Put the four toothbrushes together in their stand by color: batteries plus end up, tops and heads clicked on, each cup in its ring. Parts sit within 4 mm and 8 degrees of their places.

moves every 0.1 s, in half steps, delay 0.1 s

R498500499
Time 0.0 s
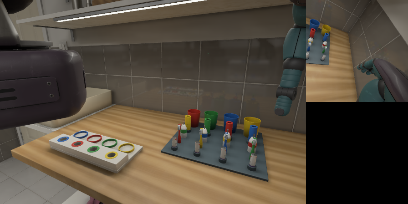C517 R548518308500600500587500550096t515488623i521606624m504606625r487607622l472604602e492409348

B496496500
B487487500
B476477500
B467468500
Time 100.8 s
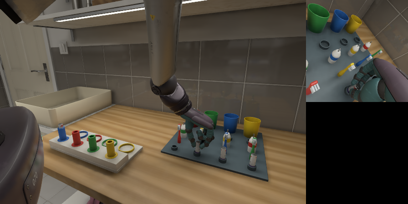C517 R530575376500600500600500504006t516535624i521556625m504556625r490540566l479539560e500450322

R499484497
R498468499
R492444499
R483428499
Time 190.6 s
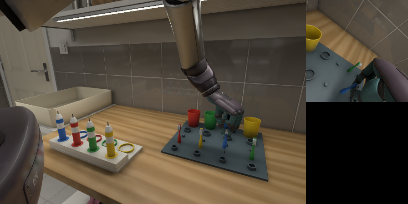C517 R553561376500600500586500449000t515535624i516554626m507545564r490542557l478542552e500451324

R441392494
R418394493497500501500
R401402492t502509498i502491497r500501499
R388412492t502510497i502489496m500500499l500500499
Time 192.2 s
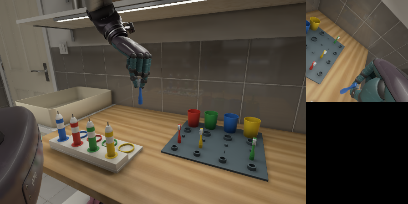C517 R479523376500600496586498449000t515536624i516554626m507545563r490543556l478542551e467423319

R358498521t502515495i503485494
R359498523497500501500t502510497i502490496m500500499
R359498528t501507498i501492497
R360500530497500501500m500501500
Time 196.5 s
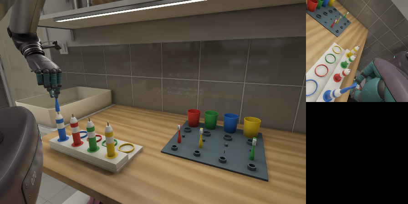C517 R409535394498600494586498449000t515535624i516554626m507545563r490543556l478542551e442445355

hold
Rt501510497i502490497
Rt501511496i502489496
Rt501513496i502487495m500500499
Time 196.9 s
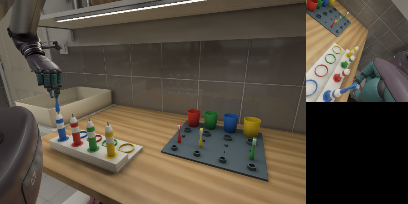C517 R410535394498600494586498449000t515536624i516554626m507545563r490543556l478542551e442445355

R499500497t502514495i503485494
R499502497t503522491i504477489m499500500
R499508497t504529487i506471484
R499512497t504529487i504470484
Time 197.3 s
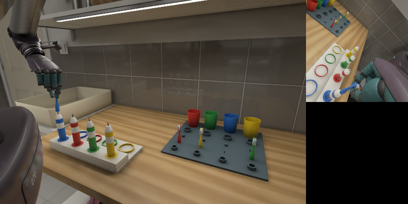C517 R410535394498600494586498449000t515537624i518554626m506545563r490543556l478542551e442445355

R499516497m501500500
R498516499t507528487
R498516499
hold
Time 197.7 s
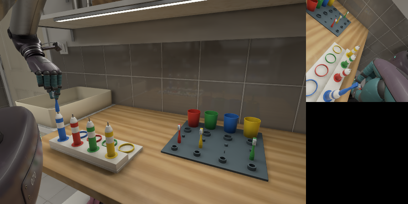C517 R409536394499600494586498449000t513538623i516554626m507545563r490543556l478542551e442446355

R499510497
R499508497
hold
hold
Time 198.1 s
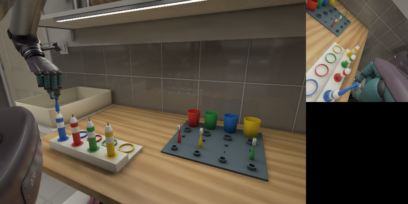C517 R409536394499600494586498449000t513538623i516554626m507545563r490543556l478542551e442446355

R501512498
R500516500
R500518500
Rt509526488
R501510498t504520491i504480489m500500499
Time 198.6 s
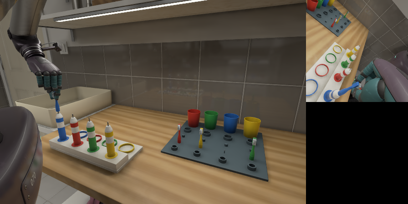C517 R409538394498600494586498449000t512543621i518547623m507545563r490543556l478542551e442447356

R500494496t505512496i502489494r500501499
Rt506507498i501493497
Rt507510497i502490495
Rt507507498i501492496
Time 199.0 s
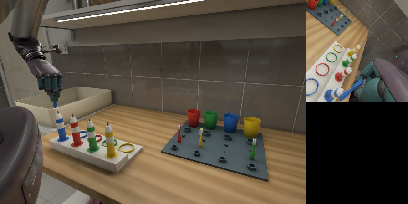C517 R409538394498600494586498449000t510543621i518548624m507545562r490543556l478542551e442446356

Ri500491496
hold
hold
R501488498e493494495
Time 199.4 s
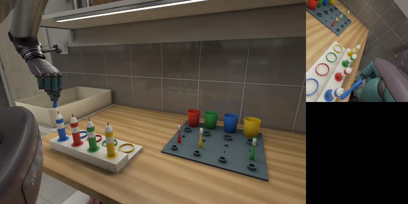C517 R409538394498600494586498449000t510543622i518548624m507545562r490543556l478542551e442446356

R502478496
R511478496
R525486493499500497500
R547502492497500497500
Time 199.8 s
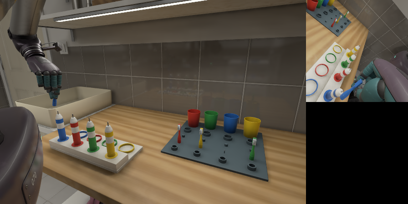C517 R410535394498600494586498449000t510543622i518548624m507545562r490543556l478542551e442444354

R568514490498500495500
R584524487498502495500
R596530485496502494500
R601532483496502494500
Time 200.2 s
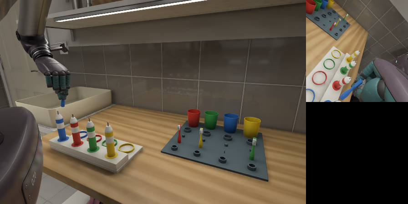C517 R421538393501600492586495448000t510543622i518548624m507545562r490543556l478542551e448443353

R603532484496502494500
R604532482497502492500
R604532482497502492500
R604530482497502492500
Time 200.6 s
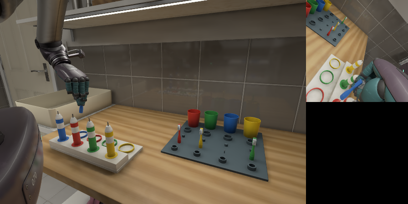C517 R440544390505599490585491448000t510543622i518548624m507545562r490543556l478542551e455443351

R603530484
R603530484496502494500
R603528484497502492500
R604528482497502492500
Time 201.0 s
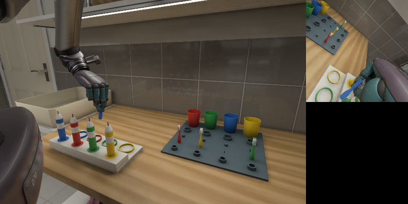C517 R455548388508599488584487447000t510543622i518548624m507545562r490543556l478542551e462444349

R604526482499502493500
R606526483497502492500
R606524483497502492500
R606524483497502492500
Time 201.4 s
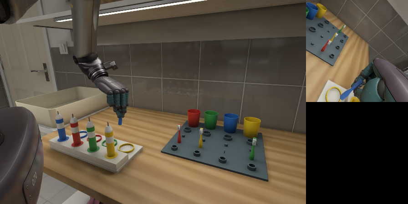C517 R474553386512598486582482446000t510543622i518548624m507545562r490543556l478542551e468446348

R606522483497502492500
R606520483
R606518483497502492500
R606518483497502492500
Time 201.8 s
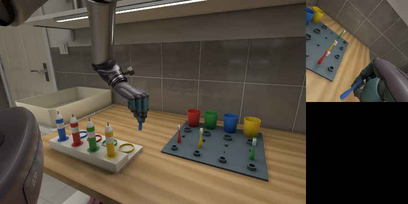C517 R491557384515598484581479446000t510543622i518548624m507545562r490543556l478542551e474448346

R607516481497504492500e528516495
R608514484497502492500
R608512484499502493500
R608512482497502492500
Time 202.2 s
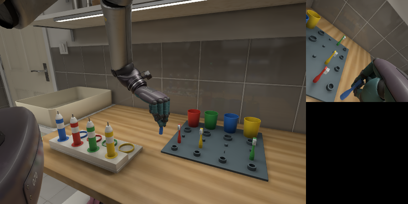C517 R509560381519597482579474445000t510543622i518548624m507545562r490543556l478542551e479451345

R608510482497502492500
R608508482497502492500
R608506484496502494500
R608502484497502492500
